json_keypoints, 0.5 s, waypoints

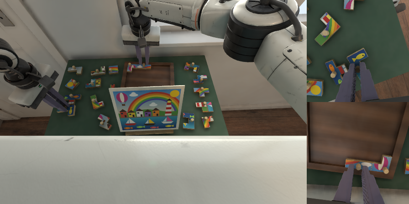R 588 43 60, 12 0 -99, 4 100 1, 18. L 368 343 46, 0 0 -100, -98 20 0, 10. Base. Head 0 62. Camera 134 0 523, 47 0 -88, 0 -100 0
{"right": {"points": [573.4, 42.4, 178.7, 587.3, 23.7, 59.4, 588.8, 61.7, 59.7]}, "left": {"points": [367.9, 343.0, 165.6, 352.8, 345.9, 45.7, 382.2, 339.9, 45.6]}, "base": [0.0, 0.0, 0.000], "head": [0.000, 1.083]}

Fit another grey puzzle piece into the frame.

{"right": {"points": [570.6, -44.1, 186.3, 579.7, -62.7, 66.6, 580.2, -24.7, 66.7]}, "left": {"points": [385.9, 258.7, 198.2, 377.1, 264.5, 78.2, 393.9, 253.7, 78.1]}, "base": [0.2, 0.0, -0.001], "head": [-0.002, 1.081]}
